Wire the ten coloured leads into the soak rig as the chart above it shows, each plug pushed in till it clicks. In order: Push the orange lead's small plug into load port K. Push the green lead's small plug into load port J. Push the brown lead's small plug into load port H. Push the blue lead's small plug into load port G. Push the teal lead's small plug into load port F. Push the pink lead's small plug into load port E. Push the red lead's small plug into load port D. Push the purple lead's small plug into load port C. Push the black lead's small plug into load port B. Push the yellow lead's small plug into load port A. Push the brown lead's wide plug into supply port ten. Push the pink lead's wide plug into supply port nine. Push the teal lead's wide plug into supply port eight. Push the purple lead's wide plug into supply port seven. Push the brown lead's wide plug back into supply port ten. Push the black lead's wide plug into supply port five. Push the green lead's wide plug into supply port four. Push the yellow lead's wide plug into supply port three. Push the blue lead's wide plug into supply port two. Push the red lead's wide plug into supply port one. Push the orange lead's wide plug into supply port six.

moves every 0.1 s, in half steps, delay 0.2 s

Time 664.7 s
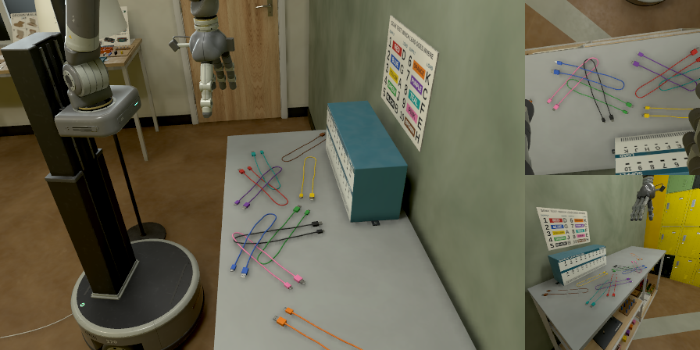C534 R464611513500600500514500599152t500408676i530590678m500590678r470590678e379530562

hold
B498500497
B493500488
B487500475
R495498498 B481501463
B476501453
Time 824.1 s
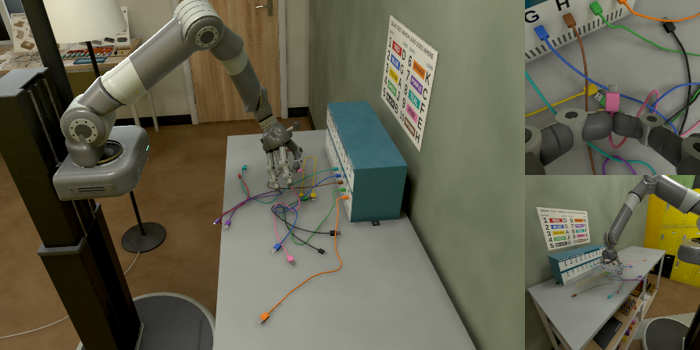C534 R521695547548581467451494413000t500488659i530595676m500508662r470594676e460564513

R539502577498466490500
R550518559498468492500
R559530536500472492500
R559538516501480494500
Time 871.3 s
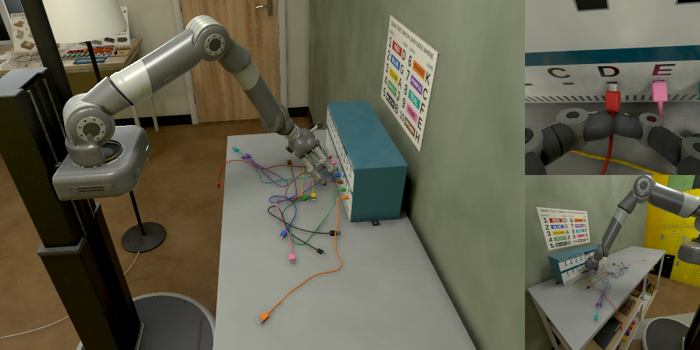C534 R550710583567573511502513401000t500489659i530602672m500508661r470595676e460579538

Ri500494503
Rm500475482
R505502503504502501500t500515490m500476483
R503500503504510501500i500495503
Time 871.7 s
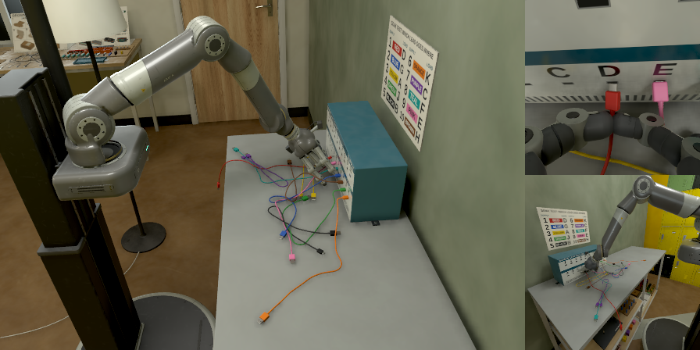C534 R550711583568573511502513401000t500489659i530602672m500508661r470595676e460580539

R501498504502514500500t500514490i500495503m500477483
R497496503500514500500i500495503m500477484
Ri500494503
hold
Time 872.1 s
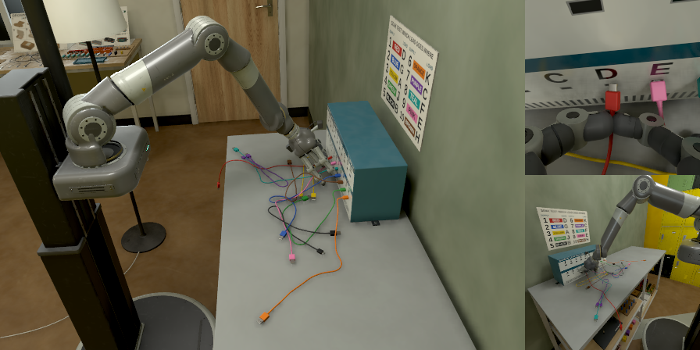C534 R551710583568573507495514401000t500489659i530600673m500508661r470595676e459580542

R498500500502502500500t500513492m500480486r500499501
R498500502t500510493i500496502m500483489
R498500502500500500500t500511493m500482488
Rt500512492m500480487
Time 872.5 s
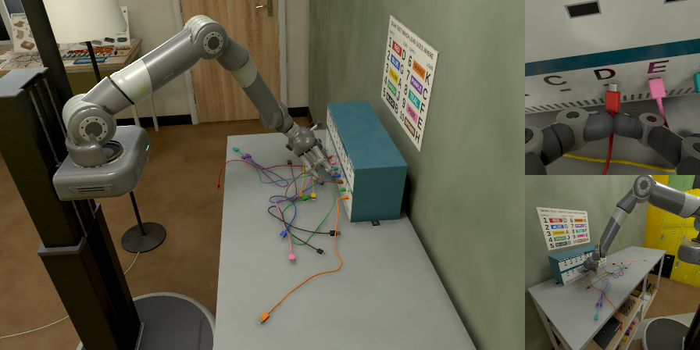C534 R551710583568573505491515401000t500489659i530598675m500508661r470595676e458580543

Rt500513491m500478485
R500500500m500480486
Rt500512492m500481487
hold
Rt500511493m500482488
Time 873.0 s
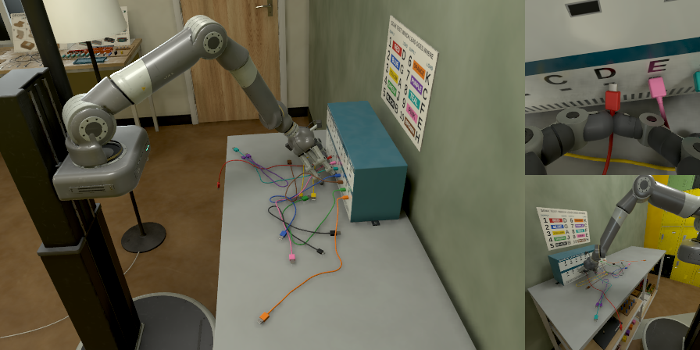C534 R550710583568573505491515401000t500489659i530597675m500508661r470594677e458580543

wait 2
R497500495t500509494m500485490
R496500489t500508495m500486492
Rt500505496m500491494
R499500496t500506496m500490494
Rt500505497m500492495
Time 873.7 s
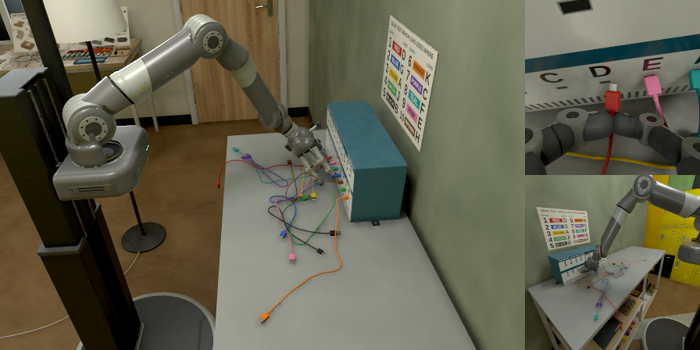C534 R550710582568573505491515401000t500489659i530595676m500508662r470594677e458579542

Rm500491494
hold
hold
hold
